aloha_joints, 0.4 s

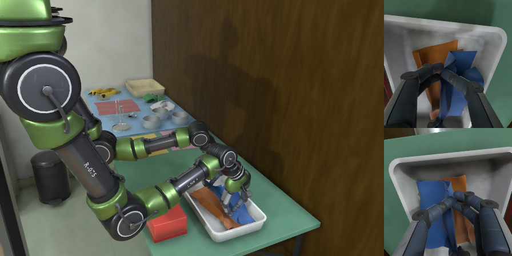R joints -15 15 89 -11 -66 -164, 610 -97 857, -1 0 -100, -100 0 1, 0, tips 0 4 142, 12 18 145, -12 13 146. L joints -17 16 88 -12 -66 -162, 613 79 858, -1 0 -100, 100 0 -1, 0, tips 0 -4 142, 12 -17 146, -12 -21 145. Torso joints 643. Base. Camera 125 -785 1523, 38 83 -40, 91 -40 3
[-0.298, 0.286, 1.533, -0.203, -1.156, -2.830, 0.00, 0.000, -0.004, 0.142, 0.012, -0.017, 0.146, -0.012, -0.021, 0.145, -0.266, 0.265, 1.560, -0.188, -1.159, -2.855, 0.00, 0.000, 0.004, 0.142, 0.012, 0.018, 0.145, -0.012, 0.013, 0.146, 0.643, 0.000, 0.000, 0.000]

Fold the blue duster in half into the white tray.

[-0.314, 0.214, 1.583, -0.216, -1.139, -2.808, 0.00, 0.000, -0.018, 0.134, 0.012, 0.001, 0.140, -0.012, -0.012, 0.142, -0.282, 0.192, 1.612, -0.200, -1.142, -2.835, 0.00, 0.000, 0.018, 0.133, 0.012, 0.011, 0.142, -0.012, -0.003, 0.140, 0.643, 0.000, 0.000, 0.000]
